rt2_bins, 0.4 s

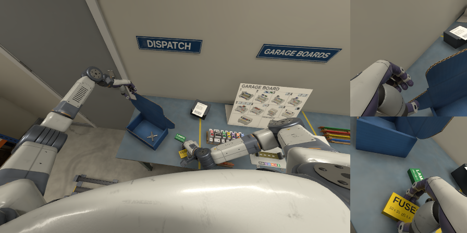R 324 -105 19, -3 11 -99, 97 23 0, 41, tips 15 17 124, 24 73 125, 6 73 125, -10 40 65, -21 39 58. L 647 186 231, -20 -23 -95, -75 67 0, 30, tips 15 -24 124, 21 -69 126, 4 -69 125, -12 -69 122, -28 -72 109. Base. Head -8 57. Camera 119 -9 761, 54 -7 -84, -13 -99 0

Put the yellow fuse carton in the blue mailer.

0 128 130 145 128 128 128 188 128 130 128 127 126 128 128 126 128 128 128 126 128 129 126 128 128 128 128 128 128 174 128 128 128 128 128 128 128 128 128 128 128 128 128 128 128 128 128 128 128 128
